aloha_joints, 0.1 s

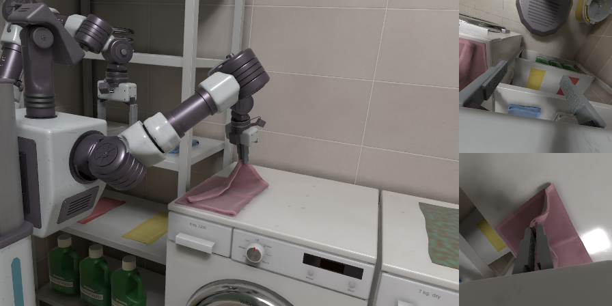R joints -38 141 40 98 -63 21 -18, 567 -338 96, 29 -5 -95, -35 -94 -6, 6. L joints 155 10 -100 114 -57 58 -154, 309 -11 209, 0 0 -100, 0 100 0, 104. Torso joints 544. Camera -540 -722 445, 90 36 -26, 39 -92 8
[2.707, 0.170, -1.743, 1.981, -1.000, 1.017, -2.683, 1.00, -0.657, 2.455, 0.705, 1.712, -1.108, 0.366, -0.306, 0.06, 0.544]

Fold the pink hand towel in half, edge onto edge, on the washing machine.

[2.706, 0.170, -1.743, 1.982, -1.000, 1.016, -2.682, 1.00, -0.716, 2.492, 0.736, 1.723, -1.026, 0.322, -0.404, 0.04, 0.544]
